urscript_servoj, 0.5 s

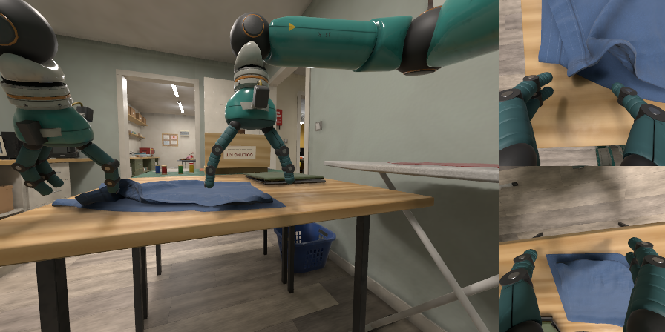R joints 126 66 -77 115 -75 90 172, 455 -120 73, -1 0 -100, 8 100 0, 126, tips 0 -75 145, 12 73 146, -12 73 147. L joints 143 74 -110 119 -103 62 -19, 569 182 56, 47 1 -88, -13 -99 -8, 85, tips 0 52 145, 12 -49 147, -12 -50 147. Torso joints 322. Base. Camera 175 -27 111, 95 -30 -6, -30 -95 0
servoj([2.1955, 1.1484, -1.3352, 2.0074, -1.3162, 1.5694, 3.0058]) # right
rq_move(0) # right
set_thumb([0.000, -0.075, 0.145]) # right
set_index([0.012, 0.073, 0.146]) # right
set_middle([-0.012, 0.073, 0.147]) # right
servoj([2.5043, 1.2929, -1.9176, 2.0789, -1.7975, 1.0868, -0.3388]) # left
rq_move(84) # left
set_thumb([0.000, 0.052, 0.145]) # left
set_index([0.012, -0.049, 0.147]) # left
set_middle([-0.012, -0.050, 0.147]) # left
set_torso([0.322])
set_base([0.000, 0.000, 0.0000])

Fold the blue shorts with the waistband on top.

servoj([2.1963, 1.1478, -1.3351, 2.0071, -1.3158, 1.5702, 3.0063]) # right
rq_move(1) # right
set_index([0.012, 0.072, 0.146]) # right
servoj([2.4502, 1.3047, -1.9471, 2.1363, -2.0802, 1.0363, -0.0641]) # left
rq_move(121) # left
set_thumb([0.000, 0.042, 0.145]) # left
set_index([0.012, -0.040, 0.147]) # left
set_middle([-0.012, -0.041, 0.147]) # left
set_base([0.000, 0.000, -0.0002])
